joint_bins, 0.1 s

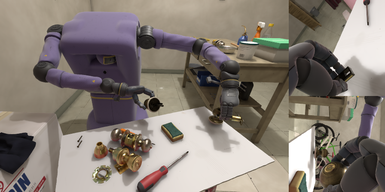R joints 94 -6 -98 83 21 -7 -5, 517 278 105, 52 67 -53, -60 73 33, 40, tips 15 12 106, 26 67 106, 7 67 106. L joints -7 81 27 89 -87 44 155, 582 594 97, 7 8 -99, -97 24 -5, 8, tips 17 -28 105, 26 -52 106, 7 -52 106. Torso joints 27. Camera 1088 278 461, -87 -3 -48, -4 100 1

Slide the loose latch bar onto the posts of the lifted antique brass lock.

132 130 124 127 124 143 124 77 128 128 128 128 128 128 128 128 128 126 115 146 142 129 144 113 0 128 128 128 128 128 128 128 128 128 128
